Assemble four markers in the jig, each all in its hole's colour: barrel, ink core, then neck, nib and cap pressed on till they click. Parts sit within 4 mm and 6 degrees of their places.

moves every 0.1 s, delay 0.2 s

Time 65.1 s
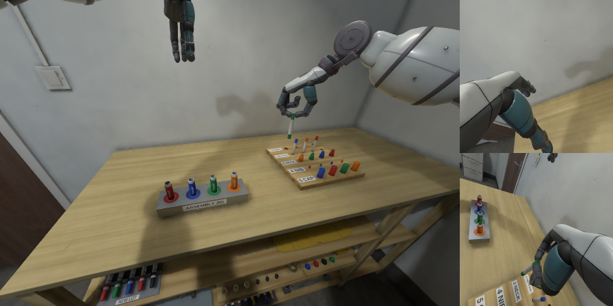C532 R551545389501600500414501551001t524540633i528569636m509555581e652529305 L466498392500600499542500409119t522514652i530370654m506370654e411494289

R454502474
R454501474
R453501473
R453501473e482488517
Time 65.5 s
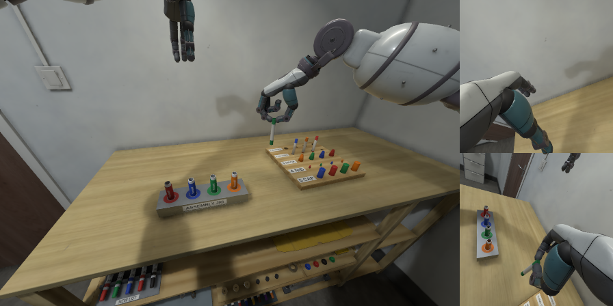C532 R534546379501600500414501551001t524540633i528569636m509555581e647525311 L466498392500600500542500409119t522514652i530370654m506370654e411494289

R454502474e480488518
R454502474e479487518
R453501474e476485519
R454502474e473486520
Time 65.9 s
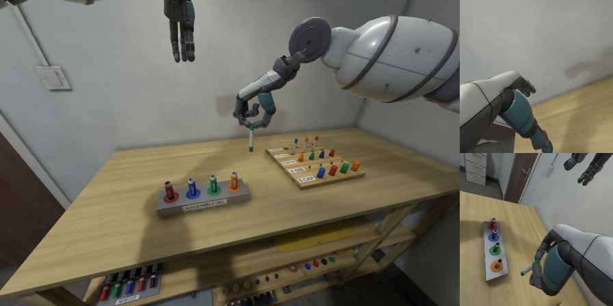C532 R511546366500600500414500551001t524540633i528569636m509555581e638519318 L466498392500600499542500409119t522514652i530370654m506370654e411494289

R457504475
R462507479
R475511486
R488514493
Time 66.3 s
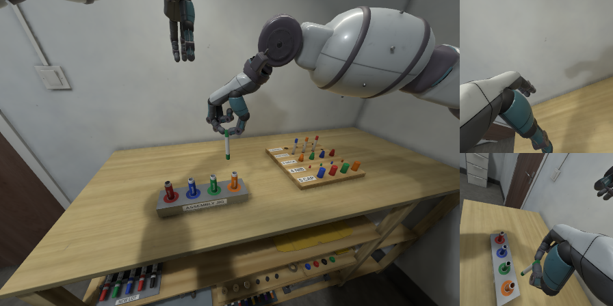C532 R494547356500600500414500551001t524540633i528569636m509555581e627513326 L466498392500600499542500409119t522514652i530370654m506370654e411494289

R497511497
R500507499
hold
hold
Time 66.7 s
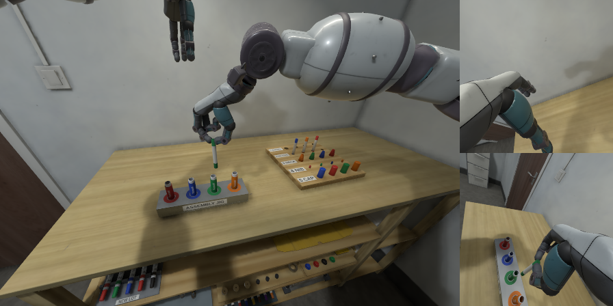C532 R489552353500600500414500550001t524541633i528569636m509555581e625512328 L466498392500600500541500409119t522514652i530370654m506370654e411494289

hold
hold
hold
hold
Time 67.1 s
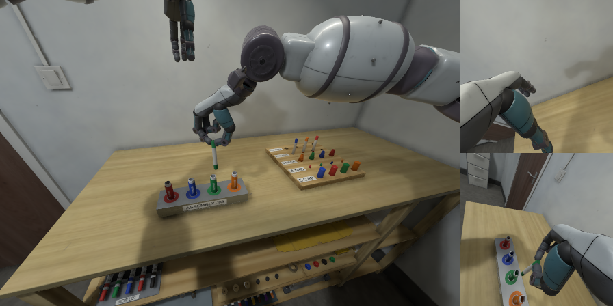C532 R489552353500600500414500550001t524541633i528569636m509555581e625513328 L466498392500600500541500409119t522514652i530370654m506370654e411494289

hold
R498502498
R497504496
R496507494
R496508494e498504503
R497507495
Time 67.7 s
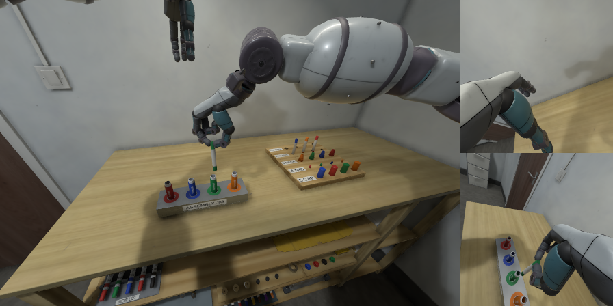C532 R487554352500600500414500551001t524541633i528569636m509555581e624513328 L466498392500600500541500409119t522514652i530370654m506370654e411494289

R498506497
R499507499
R500508500
R500505500
